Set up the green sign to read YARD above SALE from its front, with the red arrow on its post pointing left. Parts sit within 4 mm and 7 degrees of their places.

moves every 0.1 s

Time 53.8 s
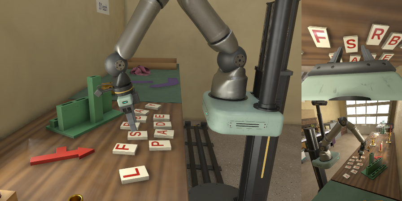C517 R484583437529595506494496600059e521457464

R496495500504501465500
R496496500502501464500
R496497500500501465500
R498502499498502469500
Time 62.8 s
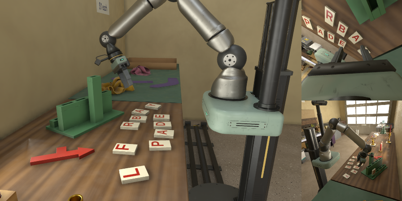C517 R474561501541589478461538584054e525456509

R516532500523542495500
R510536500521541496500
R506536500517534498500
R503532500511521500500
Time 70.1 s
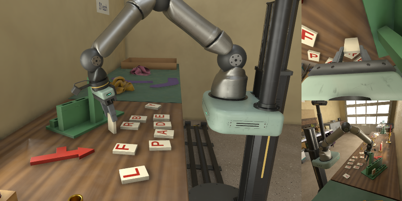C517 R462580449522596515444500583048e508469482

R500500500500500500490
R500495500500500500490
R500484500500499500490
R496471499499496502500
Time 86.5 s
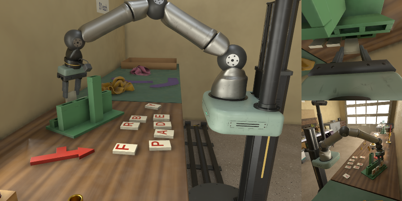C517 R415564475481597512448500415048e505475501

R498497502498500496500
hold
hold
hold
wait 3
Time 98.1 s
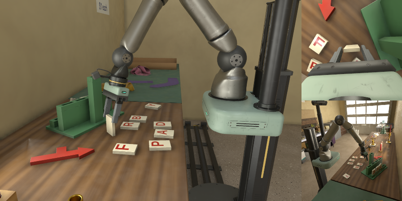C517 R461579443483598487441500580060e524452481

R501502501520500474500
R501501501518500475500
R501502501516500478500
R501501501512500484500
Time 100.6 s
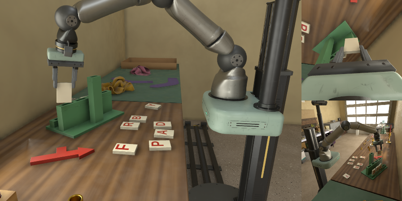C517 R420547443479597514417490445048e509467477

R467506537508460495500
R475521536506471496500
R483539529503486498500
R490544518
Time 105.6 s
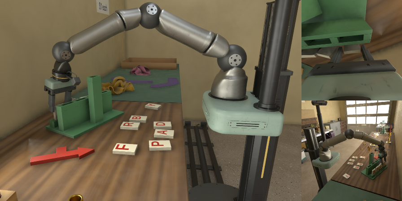C517 R407575461477597511448497415057e498485487

hold
hold
R501492500e503496505
R503480499
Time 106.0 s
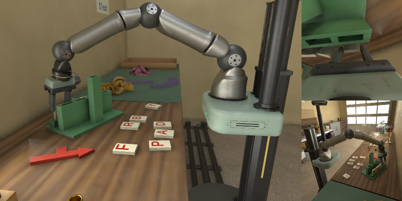C517 R407573461477597511448497415055e498484488

R507469506499504501500
R513465518497511501500
R520468532495521502500
R525477543492533503500
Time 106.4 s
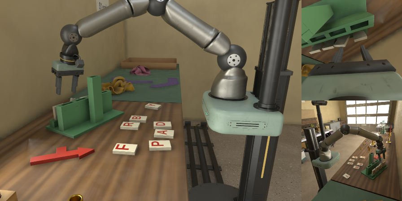C517 R414559471477597511429491430055e506472493

R529486548490542504500
R532492549489545505500
R535497546489546505500
R538501545489547504500
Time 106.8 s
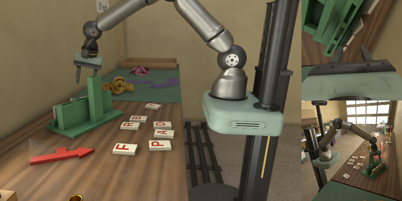C517 R429556493477597510403477495055e520458500

R540504541489546502500
R541505536489543499500
R541507531489540492500
R540509525488537485500
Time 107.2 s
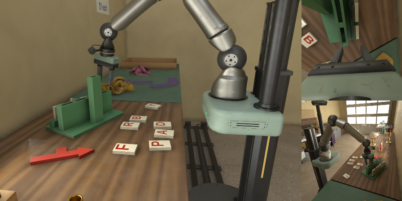C517 R447558508489599505420488558055e529451503

R539510520489534480500
R539510517491532477500
R539510515493531475500
R539511514495531474500
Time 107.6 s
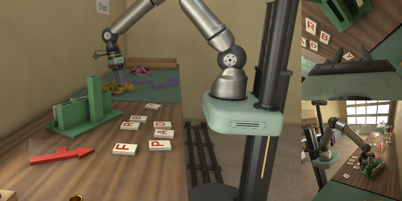C517 R465563516523597490460519589055e526455509

R539511512499531473500
R539512511502529472500
R539513509504527471500
R539515509506526470500
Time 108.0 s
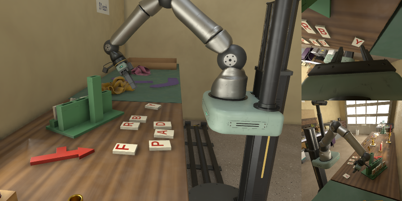C517 R482568520554580476512521597055e519463513

R538518507507523469500
R536522506506518469500
R529525504504512474500
R519526503502506484500
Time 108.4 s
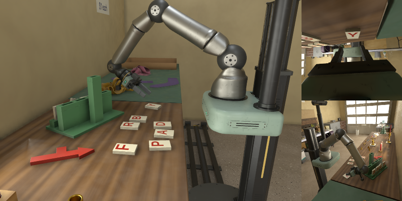C517 R496579523576555465541502591055e509478517

R509520501501502493500
R503510500
hold
hold
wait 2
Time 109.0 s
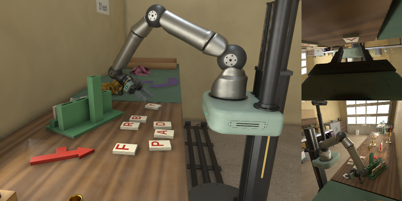C517 R498583523577553465541500591055e506483518

R500509500500500500508
R499518501
R499520501
R500516500
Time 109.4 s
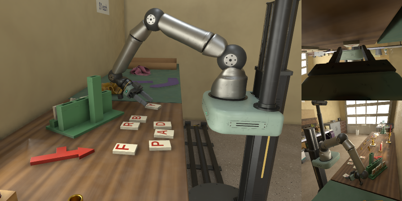C517 R497589523577553465541500591063e504488519

R500509500
hold
hold
R500500500500500500460
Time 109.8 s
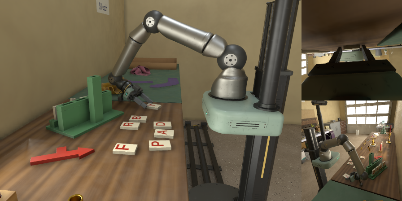C517 R497591523577553465541500591063e503489519

R500500500500500500460
R500500500500500500460
R500500500500500500490
R500498500500500500490
R499488500500500501490
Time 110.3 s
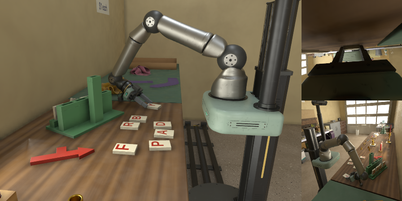C517 R498591523577553465541500591048e503489519

R498477499498499503500
R495469497491492510500
R490465496484485518500
R485467494478480523500
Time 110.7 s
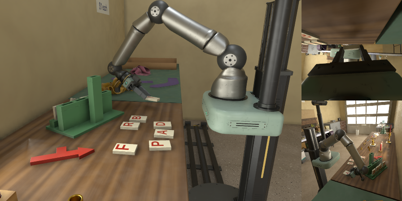C517 R495578522572560466529518594048e510477519

R482472492475475525500
R481475491475472525500
R479475491477471525500
R478477491478469524500e519484506
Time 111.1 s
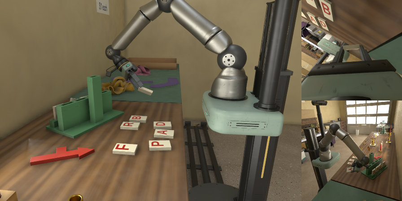C517 R486566518560574469477553581048e520466520

R477478489479468524500
R475479489481467523500
R474480488481465522500
R474481487480463518500
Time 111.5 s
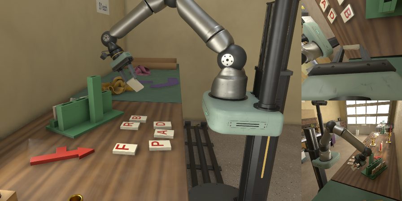C517 R475556513547584473425554537048e526461522

R473480486479462514500
R471482484479461513500
R470484484479461513500
R470487484479460513500
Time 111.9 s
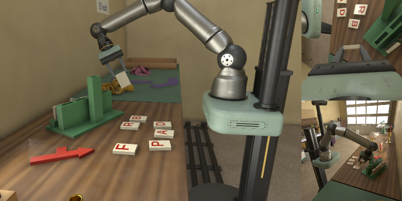C517 R463548506545585473412537470048e521467525

R469491483479461513500
R467495482480463512500
R467500482482467510500
R474509486488478507500
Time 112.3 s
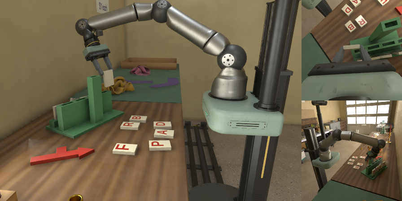C517 R448546499545585473440506420048e510480523

R483514491494490504500
R492511496
R498506499500499500500
R501503500
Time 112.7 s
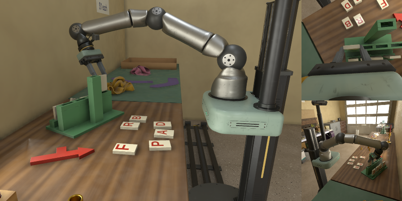C517 R444550496545585472448500415048e506486521

R500502500
R500501500
hold
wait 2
R500501501
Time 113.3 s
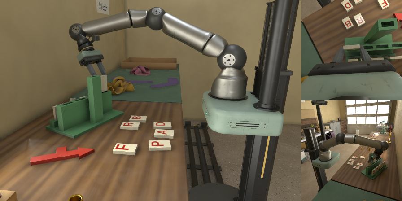C517 R444551496545585473448500414048e506486521

R500503501
R500505501
R500507500
R500510500499501501500
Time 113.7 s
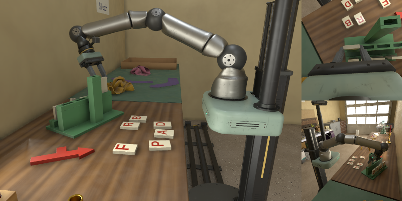C517 R444553497545585472448500415048e506487522

R500511500
R500508500500500500500
R500505500
hold
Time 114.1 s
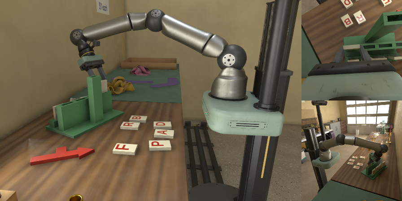C517 R444556497545585472448500415048e505488522

R500501500
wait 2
R500501500500500500510
R500501500500500500506
R500501500
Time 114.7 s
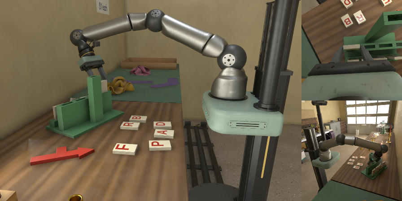C517 R444557497545585472448500415054e505488522

hold
R498494501
R494483502501501500500
R489480498504508498500
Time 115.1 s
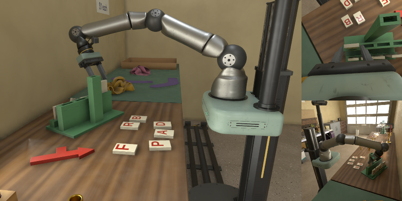C517 R442552497545585472446501416054e505487521

R483488490510519494500
R479497482515529490500
R478503477519536488500
R477505477519539491500
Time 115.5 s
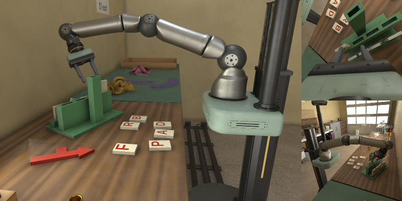C517 R433551489544585472416528453054e498494510

R477506478517539499500
R478507481513537507500
R478507482509536512500
R479512486506536515500
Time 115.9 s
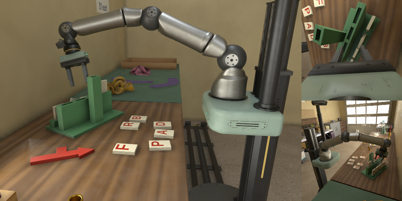C517 R424554481522593470403524504054e500486507

R483517490503537516500e525463513
R488519494499532515500
R492520497498522514500
R496516500498513510500
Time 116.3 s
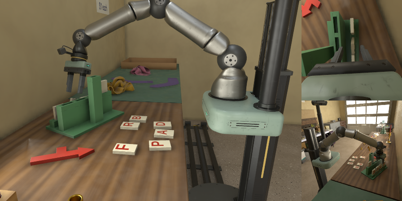C517 R418563478484594468413502550054e509474511

R499509500
R500505501
R500503500
hold
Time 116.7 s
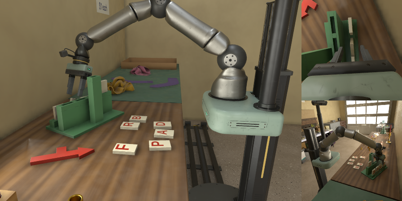C517 R418565478482593468415501552054e510473512

R500501500
hold
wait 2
R500509500500500501470
R500519501
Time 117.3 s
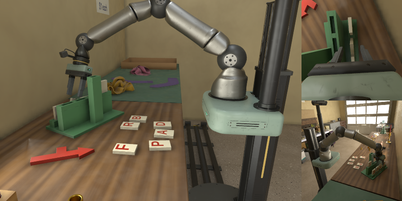C517 R417566478481593468414500552043e509474512

R501520501
R501515500
R500509500
hold
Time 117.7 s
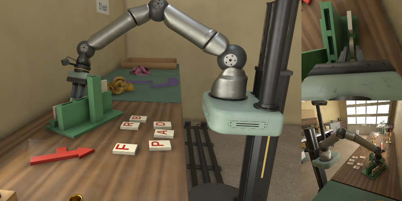C517 R418574478481593468414500552024e507477513

hold
hold
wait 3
R500500500500500500475
hold
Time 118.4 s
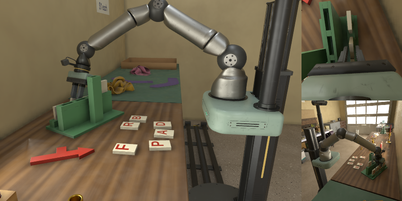C517 R418573478481593468414500552024e507477513

hold
hold
R500495500
R500485500
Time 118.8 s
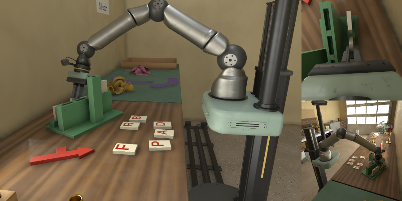C517 R418573478481593468414500552010e508477513

R500479500503500498500
R500479499508500495500
R498485495513500492500
R495494491517500490500
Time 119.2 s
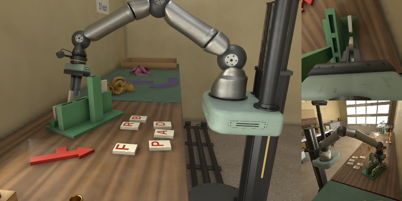C517 R417564477487597478414501552010e507473505

R494504490517500490500
R497512495515500492500
R500514500510500495500
R500509500
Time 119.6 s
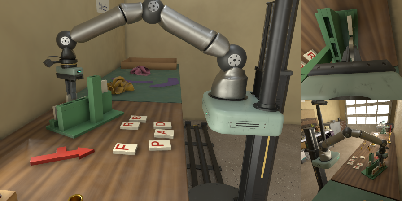C517 R416567475499600498414500552010e501480491

R500504500
R500502500500500500500
R500502500
hold
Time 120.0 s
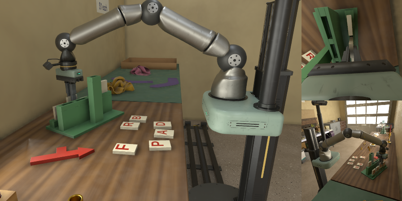C517 R416569475500600500415500552010e500481491

hold
hold
R500502500
R499503500499501500500
R499505501
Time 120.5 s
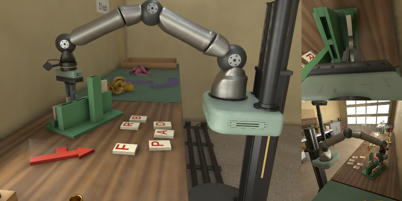C517 R416570475500600499415500553010e500482491

R500508501
R501510500
R500511500
R500508500
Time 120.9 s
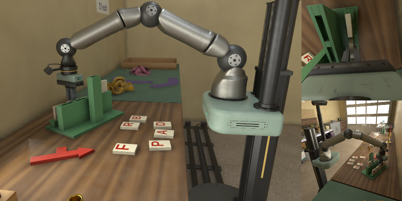C517 R416575475500600499415500553010e499483491

R500505500
R500502500
hold
hold
R500502500500500500510
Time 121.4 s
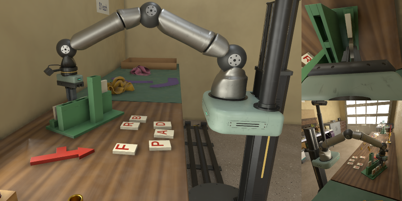C517 R416575475500600499415500553010e499484491

hold
hold
hold
R500492500
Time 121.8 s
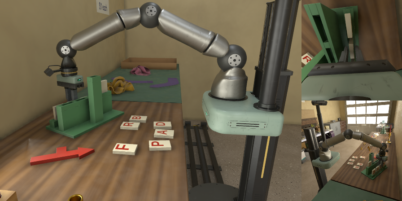C517 R416576475500600499415500553020e499484491

R500479500
R505468494500502500500
R513464484500505500500
R523469472500510500500
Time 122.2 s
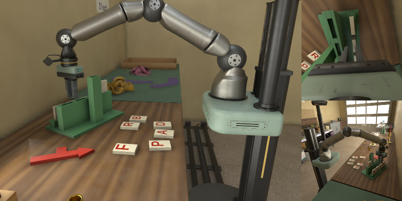C517 R418563472500600499417500556020e503476490

R534479462500516499500
R541490460500520499500
R546497461500521500500
R550503466500522499500
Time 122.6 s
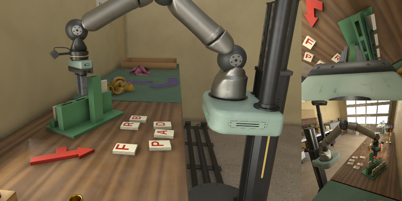C517 R436558455500600499436500577020e514461482

R553508469500522498500
R555511475500522491500
R557513479500521480500
R557516484500520472500
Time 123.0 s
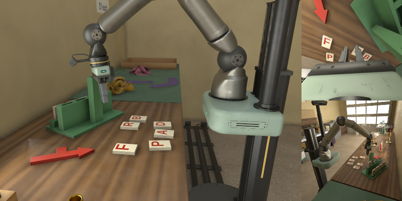C517 R461562443514599498465507594020e521455476

R558518488501519468500
R558519493503518467500
R556520496505517466500
R555521499506515466500
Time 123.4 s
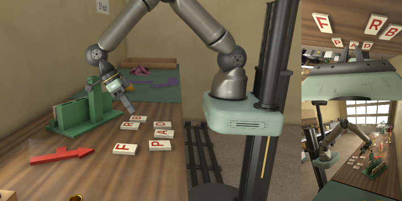C517 R486571439558581492498510599020e513463475

R552523503506512467500
R543523504505508474500
R529522503503504484500
R517516502501502493500
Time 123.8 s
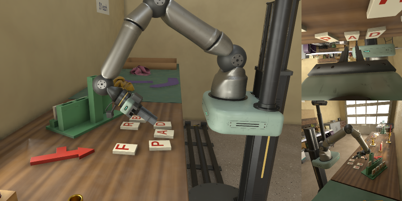C517 R505581441583555489514500599020e503476475

R506508501
R501502501
hold
hold
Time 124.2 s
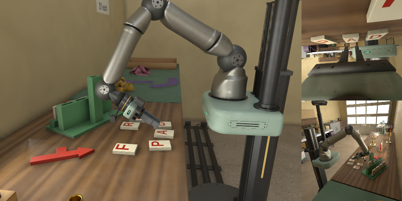C517 R507583441584553488514500599020e503477475

R500509500500500499540
R500519500500500499540e491515503
R500520500500500500524
R500515500
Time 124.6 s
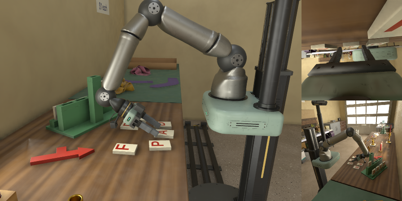C517 R507590441584553488514500599062e500482475

R500509500
hold
hold
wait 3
R500500500500500500460
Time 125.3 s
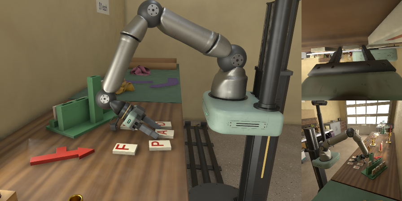C517 R507591441584553488514500599062e499484475

R500500500500500500460
R500500500500500500460
R500500500500500500490
R500492500499500500490
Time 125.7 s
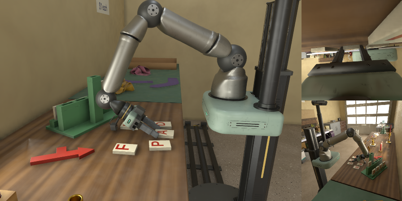C517 R507591441584553488514500599048e499484475

R500478500499500500490
R499464500497499502500
R498454499493496504500
R495447499484491509500
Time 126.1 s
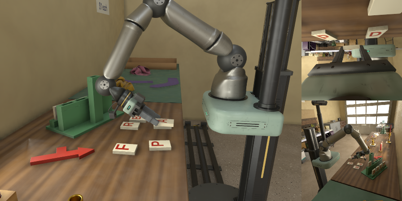C517 R506576441582555487512506599048e505472478

R492445499474484514500
R488446500468478517500
R484447499466474518500
R479449499466472519500
